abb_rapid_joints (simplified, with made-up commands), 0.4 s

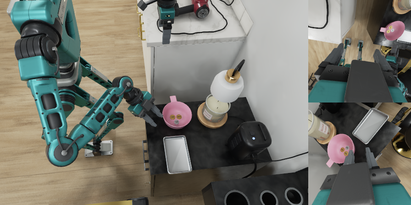R joints 9 57 -34 131 9 -90 94, 403 -326 108, 57 -35 -75, -65 -75 -14, 37. L joints 101 3 -86 73 99 -98 71, 463 -44 314, 0 0 -100, 0 -100 0, 94. Torso joints 130. Camera 340 -714 868, 7 52 -85, 99 -11 2
T_ROB_R: MoveAbsJ [8.7,57.4,-34.4,131.4,9.5,-89.8,93.9], v10, fine, tool0;
T_ROB_R: g_MoveTo 37.3;
T_ROB_L: MoveAbsJ [101.4,3.3,-85.8,72.9,99.5,-97.9,70.8], v10, fine, tool0;
T_ROB_L: g_MoveTo 94.0;
Set_torso [129.5];

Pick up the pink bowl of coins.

T_ROB_R: MoveAbsJ [11.8,45.9,-40.7,125.7,-6.9,-94.9,98.7], v150, fine, tool0;
